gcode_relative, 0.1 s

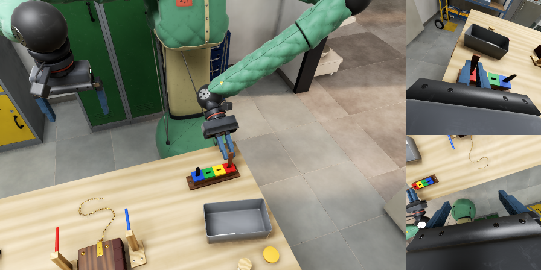R 785 -405 345, 0 0 -100, 0 -100 0, 110. L 795 -24 89, 90 10 -43, 11 -99 1, 14. Camera 1316 -226 798, -65 15 -74, 22 98 0

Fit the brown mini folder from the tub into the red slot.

T2 G91 G1 X0.1 Y-0.8 Z-1.3 A0.0 B0.0 C0.0 S0.1
